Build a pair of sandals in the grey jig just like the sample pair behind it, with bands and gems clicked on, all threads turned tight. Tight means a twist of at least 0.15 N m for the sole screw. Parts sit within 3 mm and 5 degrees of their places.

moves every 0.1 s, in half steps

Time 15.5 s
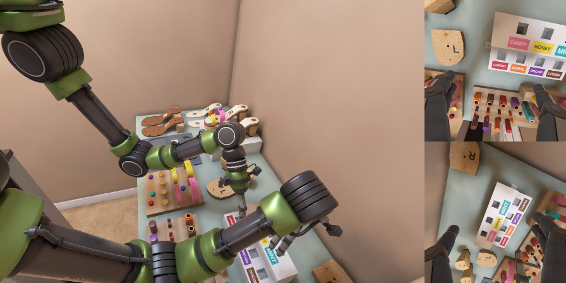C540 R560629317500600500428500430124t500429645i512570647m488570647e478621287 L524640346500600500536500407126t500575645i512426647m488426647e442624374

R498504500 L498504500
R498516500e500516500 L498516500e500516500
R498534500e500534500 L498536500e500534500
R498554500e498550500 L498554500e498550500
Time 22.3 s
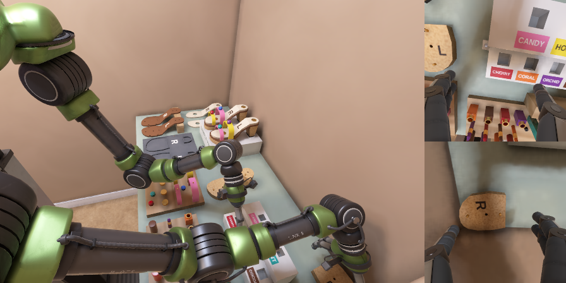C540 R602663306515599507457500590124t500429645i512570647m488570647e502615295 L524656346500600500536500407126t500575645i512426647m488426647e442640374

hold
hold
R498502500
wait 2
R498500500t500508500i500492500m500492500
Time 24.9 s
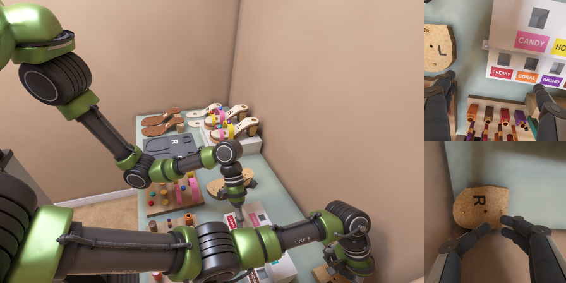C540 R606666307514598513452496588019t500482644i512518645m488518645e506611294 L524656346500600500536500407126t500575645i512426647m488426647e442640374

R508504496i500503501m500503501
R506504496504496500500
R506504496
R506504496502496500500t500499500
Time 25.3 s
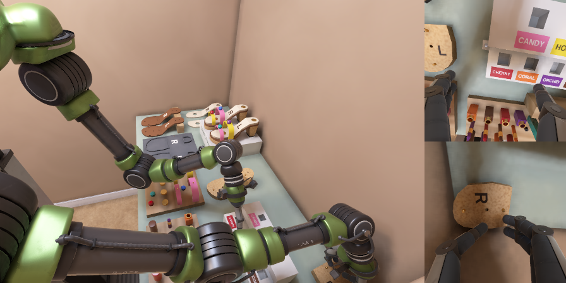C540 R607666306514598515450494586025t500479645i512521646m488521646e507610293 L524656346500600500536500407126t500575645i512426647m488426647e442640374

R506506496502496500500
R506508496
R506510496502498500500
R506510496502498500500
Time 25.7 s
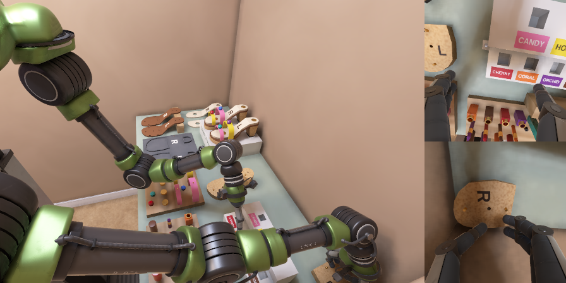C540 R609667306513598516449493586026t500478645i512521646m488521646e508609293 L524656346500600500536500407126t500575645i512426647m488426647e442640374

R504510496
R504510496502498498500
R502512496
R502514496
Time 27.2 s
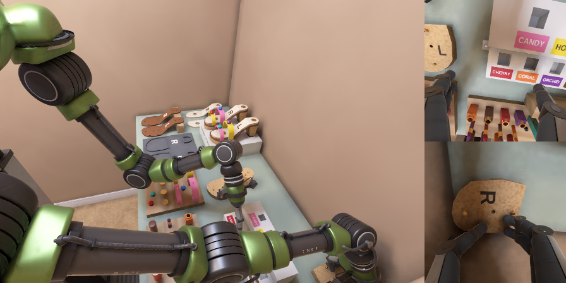C540 R610672305514597517448492585025t500478645i512521646m488521646e509607292 L524656346500600500536500407126t500575645i512426647m488426647e442640374

Rt500500501
R498506500
Rt500499501
R496506500502498502500
R494504502t500498501
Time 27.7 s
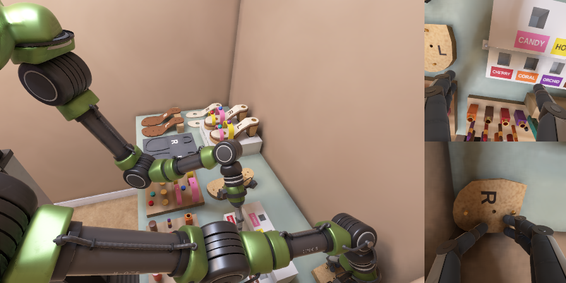C540 R610672305514597517448493585025t500479645i512521646m488521646e509607292 L524656346500600500536500407126t500575645i512426647m488426647e442640374

R490504504
R486506508t500498501
R480506512
R472506516
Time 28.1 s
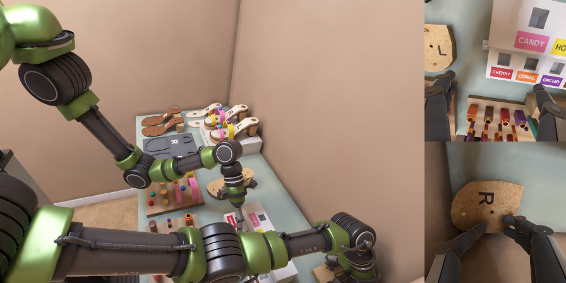C540 R609672305514597518447492584027t500477646i512521646m488521646e508609292 L524656346500600500536500407126t500575645i512426647m488426647e442640374

R468506520
R464506522
R462506524
R462506524
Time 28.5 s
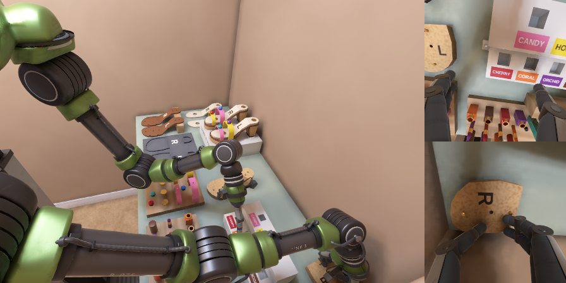C540 R605672309514597518447492585027t500477646i512520646m488521646e504614293 L524656346500600500536500407126t500575645i512426647m488426647e442640374

R464506522t500501499
R470506518i500501501
R476506514
R484504510t500501500i500502501
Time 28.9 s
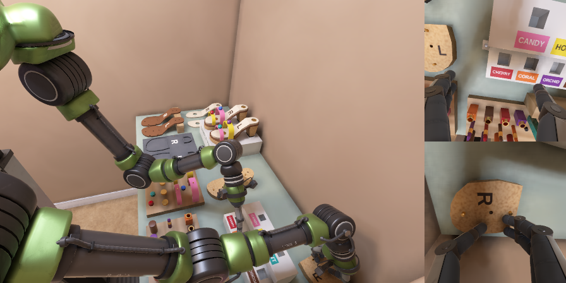C540 R600672311514597518447492585026t500478645i512520646m488521646e500618294 L524656346500600500536500407126t500575645i512426647m488426647e442640374

hold
hold
Ri500503501
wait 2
R498490500
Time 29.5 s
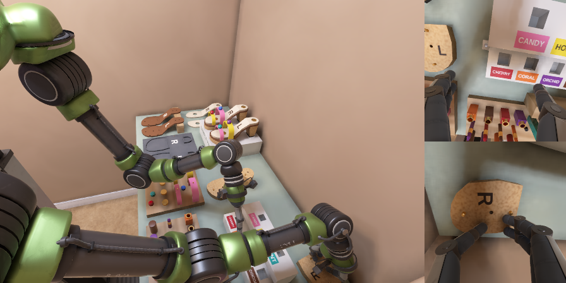C540 R599672312513597518447492584025t500478645i512520647m488521646e499619294 L524656346500600500536500407126t500575645i512426647m488426647e442640374

R496480500500502500500
R492462494496506500500i500502500
R488452484492512500500t500496500i500503499m500504500
R484456474486516498500t500487500i500511499m500513500
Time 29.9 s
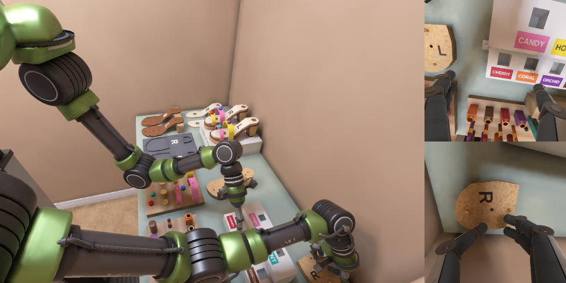C540 R598667311514598516449493586028t500478645i512523647m488522646e499619294 L524656346500600500536500407126t500575645i512426647m488426647e442640374

R484470470484520498500t500480500i500519500m500520500
R488492476486516500500t500475500i500525500m500525500
R494508486492510500500t500474500i500527500m500527500
Rt500473500i500527500m500527500
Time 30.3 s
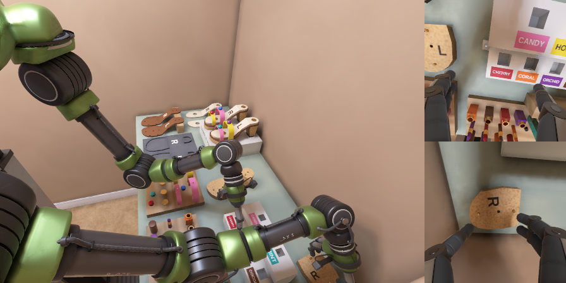C540 R597664307515599508457500590081t500450646i512549647m488548647e498620295 L524656346500600500536500407126t500575645i512426647m488426647e442640374

Rt500479499i500521499m500522499
Rt500487499m500513499
hold
Ri500502500
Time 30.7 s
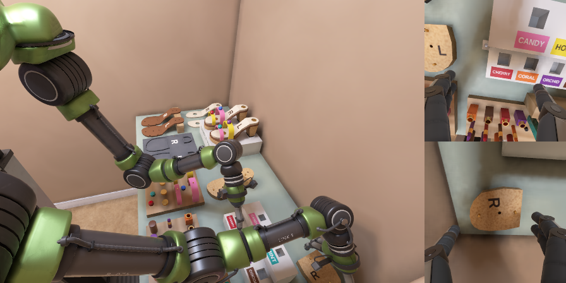C540 R597665307515599507458500591124t500429645i512570647m488570646e498620295 L524656346500600500536500407126t500575645i512426647m488426647e442640374

hold
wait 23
R500516502
R504530504
R506548506
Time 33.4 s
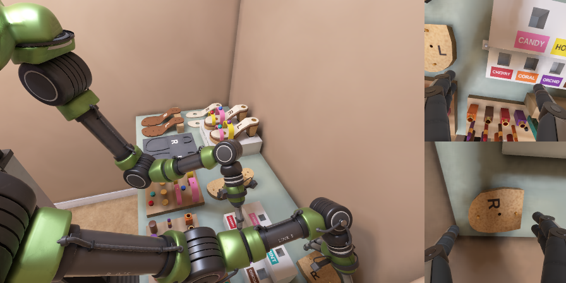C540 R597668307515599507458500591124t500429645i512570647m488570646e498619295 L524656346500600500536500407126t500575645i512426647m488426647e442640374

R506554506
R506550504
R504538502
R502524502
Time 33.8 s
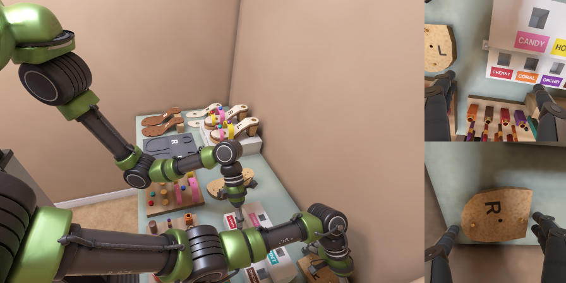C540 R598675308515599507458500591124t500429645i512570647m488570646e500618296 L524656346500600500536500407126t500575645i512426647m488426647e442640374

hold
hold
Rt500505500i500496500m500495500
Rt500513500i500488500m500488500
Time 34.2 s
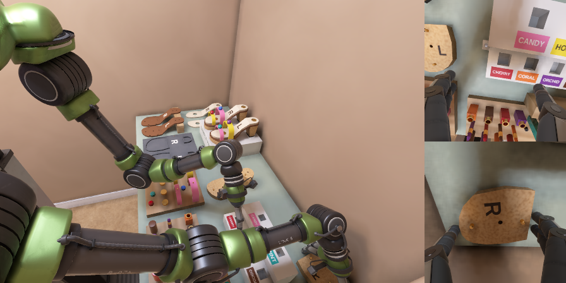C540 R599676308515599507458500591118t500432645i512567647m488566647e500618296 L524656346500600500536500407126t500575645i512426647m488426647e442640374

Rt500512500m500488500
Rt500501500i500501500m500500501
Rt500510503i500495502m500494502
Rt500520504i500486503m500485503
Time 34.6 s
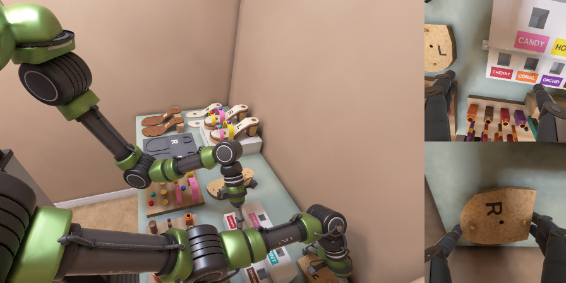C540 R599676308515599507458500591109t500438646i512563647m488563647e500618296 L524656346500600500536500407126t500575645i512426647m488426647e442640374

Rt500525503i500481503m500479503
Ri500481503
Rt500525501i500478502m500476502
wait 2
R498484500 L502498514500492500500t500491500i500509500m500509500
R498464500 L506494530500484500500t500488500i500512500m500512500
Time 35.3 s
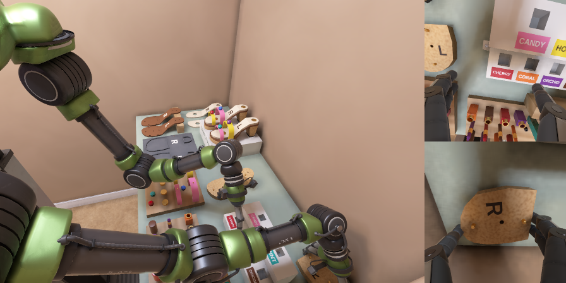C540 R599675308515599507458500591107t500439646i512562647m488562647e500618296 L524656347500600500538500407121t500570646i512432647m488432647e442640374

R494434500 L512488556500468500500t500489500i500511500m500511500
R488410504498496500500 L519484578500456500500t500489500i500511500m500511500
R474390508498492502500 L525480600500444500500t500489500i500511500m500511500
R458382514496486504500 L529478614500436498500t500489500i500511500m500511500
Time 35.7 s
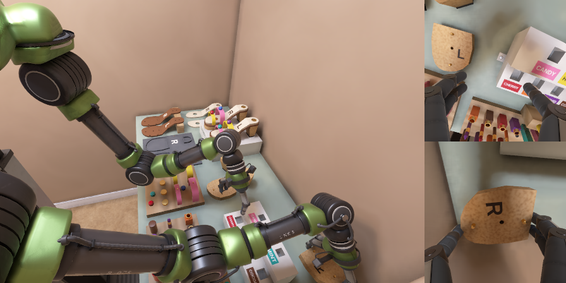C540 R597661309515599507456500590107t500439646i512562647m488562647e499619296 L527653359499600500559500419093t500556646i512446647m488446647e442640378

R434390522494478506500 L531476622502432498500t500489500i500510500m500510500
R412408531492470506500 L529476620502434498500t500495500i500504500m500504500
R392438537490462508500 L527476610502440500500t500478498i500517499m500517499
R378464541490456510500 L523480594500448500500t500497500i500502500m500502500
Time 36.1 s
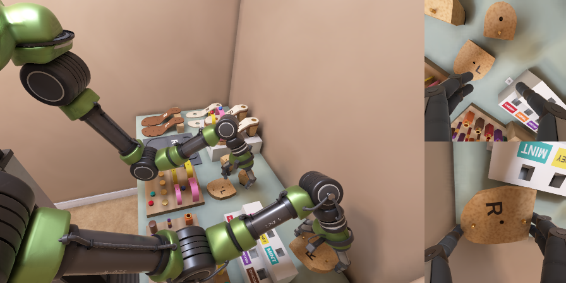C540 R583647313511599505441503581107t500439646i512562647m488562647e493624297 L532650378500600500584500445063t500539646i512459647m488459647e444639383

R370484543490454512500 L517486570500460500500t500480496i500517498m500517498
R368496545492452512500 L510492546500472500500t500508500i500495500m500495500
R374504543492454512500 L504496524
R382508539492458512500
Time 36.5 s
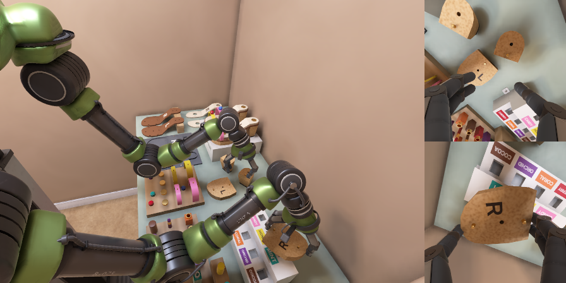C540 R563646320504600502423502563107t500439646i512562647m488562647e481633298 L534648386500600499591500459069t500543645i512457647m488457647e446638386

R406514531494466510500 L500500504502498498500
R432516523496476508500 Lt500502500
R462514512
R480508506500494502500
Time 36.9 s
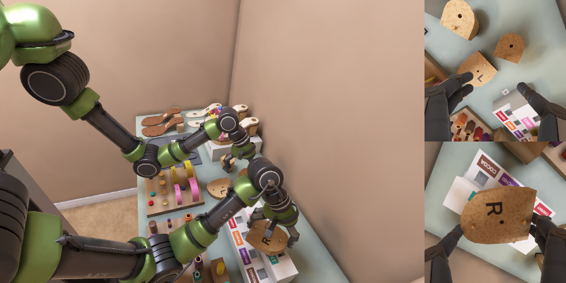C540 R552648324500600500415500553107t500439646i512562647m488562647e473638298 L535648386500600500591500459074t500546645i512455647m488455647e446638386

hold
hold
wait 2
R500496500 L498496500
R500488500e502486500 L498488500e502486500
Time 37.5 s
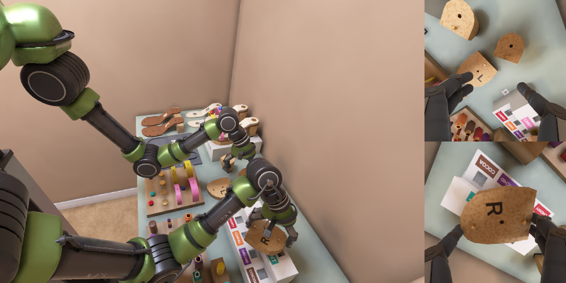C540 R552648324500600500415500552107t500439646i512562647m488562647e472638298 L535648386500600500591500459074t500546645i512455647m488455647e446638386

R500478498e502474500 L498476500e502474500
R498466498e500462500 L498464500e500462500
R498456498e500454500 L496454498e500454500
R498444500e502446502 L496444498e502446500
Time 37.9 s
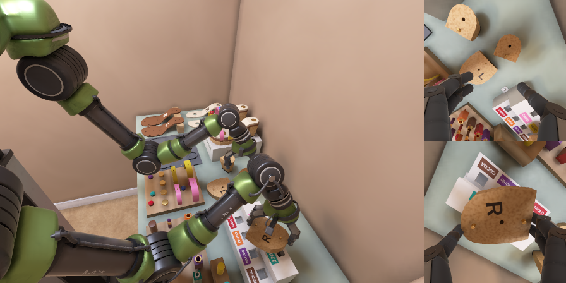C540 R552643324500600500415500552107t500439646i512562647m488562647e473633298 L535643386500600500591500459074t500546645i512455647m488455647e446633386

R498434500e506440504 L498434498e506440500
R498432500e504440502 L498434500e506440500
R498438500e504442502 L498440500e504440500
R498444500e502444500 L498444500e502442500
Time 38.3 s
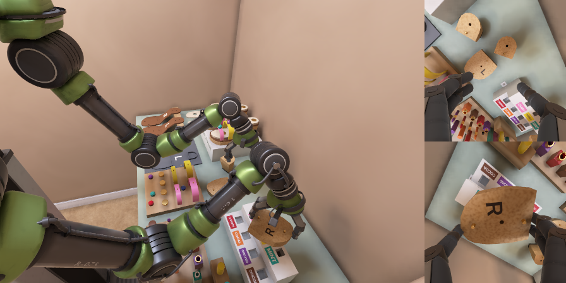C540 R552632324500600500415500552107t500439646i512562647m488562647e473624299 L534632386500600500591500459074t500546645i512455647m488455647e446624386

R498446500e500444500 L498446500e502444500
R498444500e502444500 L498444500e502444500
R498446498e500444500 L498446500e502444500
R498444498e500444500 L498444500e502442500
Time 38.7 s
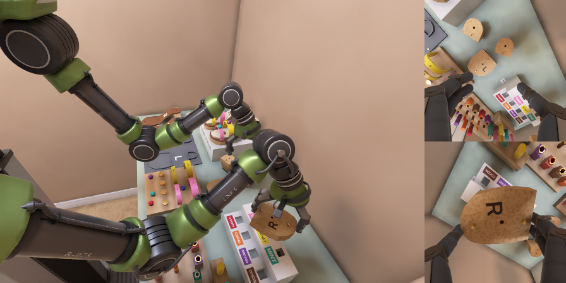C540 R552623324500600500415500552107t500439646i512562647m488562647e473615299 L534623386500600500591500459074t500546645i512455647m488455647e446615386

R498446498e500444500 L498446500e500442500
R498444500e500442500 L498444500e502442500
R498444500e500442500 L498446498e500442500
R496442500e500442500 L498444498e502442500
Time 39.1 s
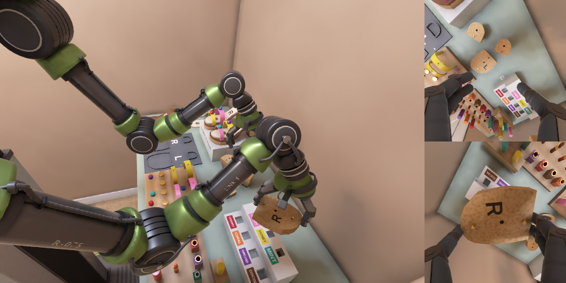C540 R552614324500600500415500552107t500439646i512562647m488562647e473606299 L535614386500600500591500459074t500546645i512455647m488455647e446606386

R496444500e500442500 L498446498e500442500
R498444500e500442500 L498444500e502442500
R498444500e502442500 L498442500e502442500
R498446500e500444500 L498444500e502442500
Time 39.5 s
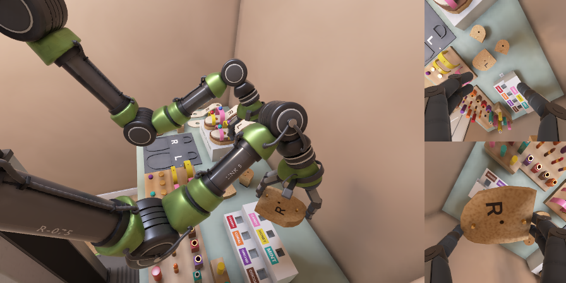C540 R552605324500600500415500552107t500439646i512562647m488562647e473596299 L535605386500600500591500459074t500546645i512455647m488455647e446597386

R498446498e500444500 L498446500e502444500
R498446498e500444500 L498446500e500444500
R498444498e502444500 L498444500e502444500
R498444500t500526501i500480502e502444500 L498446500e502444500
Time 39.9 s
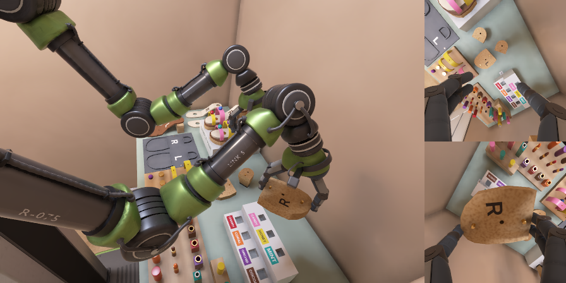C540 R552596324500600500415500552107t500439646i512562647m488562647e473588298 L535596386500600500591500459074t500546645i512455647m488455647e446588386

R498446500e500444500 L498446500e500444500
R498444500e500442500 L496446498e500442500
R498442500e500442500 L496442498e500442500
R496444500e500442500 L496444498e500442500
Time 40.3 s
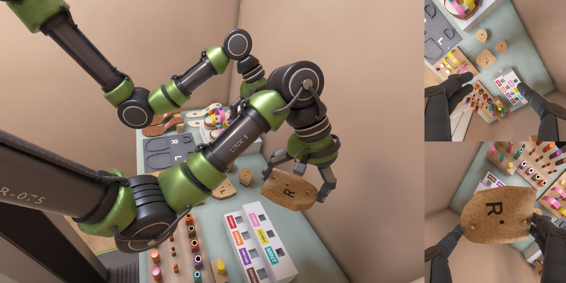C540 R552587324500600500415500552106t500439646i512562647m488562647e473579298 L535587386500600500591500459074t500546645i512455647m488455647e446579386

R496450498e498444498 L498450500e498444500
R498462498e496450498 L498462500e496450500
R498474498e496464498 L498474500e496464500
R498486500
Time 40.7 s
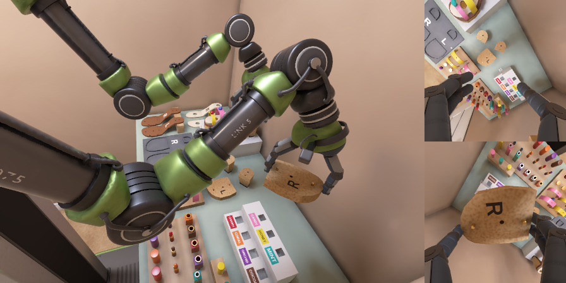C540 R552580324500600500415500552106t500439646i512562647m488562647e472570298 L535580386500600500591500459074t500546645i512455647m488455647e446571386

hold
hold
hold
B500502501
B500508502
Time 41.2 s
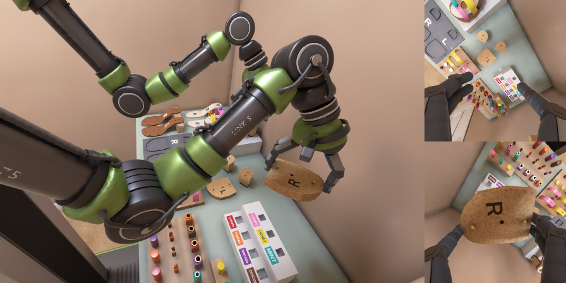C540 R552580324500600500415500552106t500439646i512562647m488562647e472570298 L535580386500600500591500459074t500546645i512455647m488455647e445570386

B500518505
R496498504 B501528509
B501538512
B501547515
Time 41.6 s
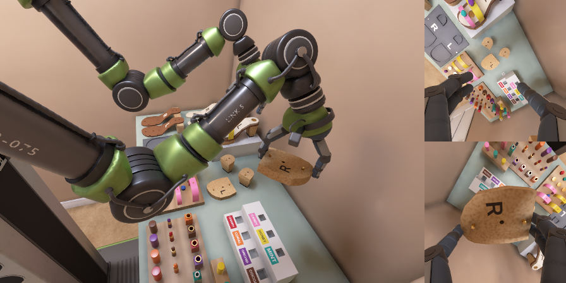C540 R549580337500600500413500550106t500439646i512562647m488562647e470570310 L530579399500600501592500461074t500546645i512455647m488455647e441570397

B501554517
B501559519
B501563520
B500566520
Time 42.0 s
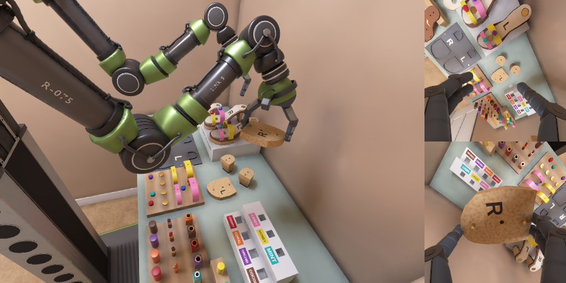C540 R541579369500600500411500546106t500439646i512562647m488562647e464570337 L519579429500600500594500466074t500546645i512455647m488455647e430570422

B500567521
B501566521
B501564521
B501560519
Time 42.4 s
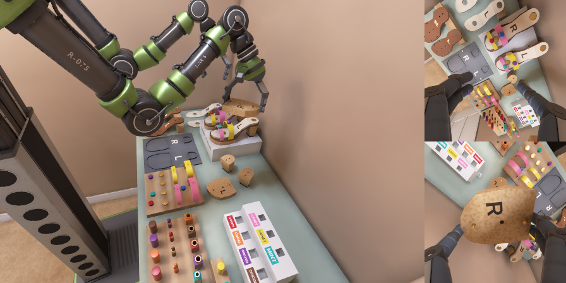C540 R529579404500600500408500540106t500439646i512562647m488562647e455570367 L504579463500600500596500472074t500546645i512455647m488455647e416570450

B501554517
B501547515
B500539513
B500531510
